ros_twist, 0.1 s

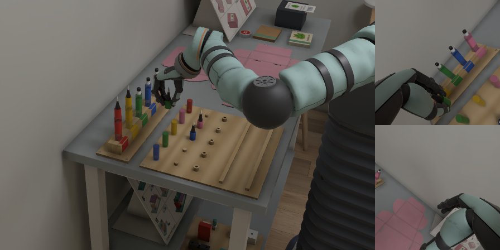R 419 -156 423, 0 0 -100, 100 0 0, 81, tips 13 -10 103, 18 89 104, 3 90 105. L 523 303 125, 0 0 -100, -100 -10 0, 10, tips 13 -27 105, 20 -50 106, 5 -49 105. Base. Camera -19 1213 765, 39 -73 -56, -87 -50 5

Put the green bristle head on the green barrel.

right_twist: {linear: {x: 0.000, y: 0.000, z: 0.000}, angular: {x: 0.00, y: 0.00, z: 0.00}}
right_gripper: {position: 0.081}
right_thumb: {thumb_x: 0.000, thumb_y: 0.000, thumb_z: 0.000}
right_index: {index_x: 0.000, index_y: 0.000, index_z: 0.000}
right_middle: {middle_x: 0.000, middle_y: 0.000, middle_z: 0.000}
left_twist: {linear: {x: 0.167, y: -0.053, z: 0.067}, angular: {x: 0.00, y: 0.02, z: 1.16}}
left_gripper: {position: 0.000}
left_thumb: {thumb_x: 0.000, thumb_y: 0.000, thumb_z: 0.000}
left_index: {index_x: 0.000, index_y: 0.000, index_z: 0.000}
left_middle: {middle_x: 0.000, middle_y: 0.000, middle_z: 0.000}
cmd_vel: {linear: {x: 0.000, y: 0.000}, angular: {z: 0.00}}
